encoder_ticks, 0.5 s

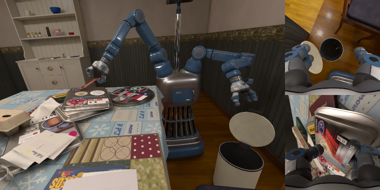R joints 39 10 -13 110 98 -16 85, 326 -651 884, 27 -61 -75, -30 68 -66, 35, tips 0 -30 108, 15 28 109, -15 29 110. L joints 61 81 77 121 46 -83 -13, 529 229 731, 57 16 -81, 26 -97 0, 96, tips 0 60 116, 15 -58 118, -15 -58 118. Torso joints 24. Camera 1192 -394 1092, -92 5 -38, 8 99 -6
2492,2161,1896,3298,3161,1867,3013,35,0,-30,108,15,28,109,-15,29,110,2739,2969,2921,3422,2571,1107,1902,96,0,60,116,15,-58,118,-15,-58,118,24

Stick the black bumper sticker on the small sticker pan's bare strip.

2585,2193,1993,3210,3544,1782,2647,36,0,-30,108,15,29,109,-15,28,109,2739,2969,2921,3423,2570,1107,1902,96,0,60,116,15,-59,118,-15,-59,118,24
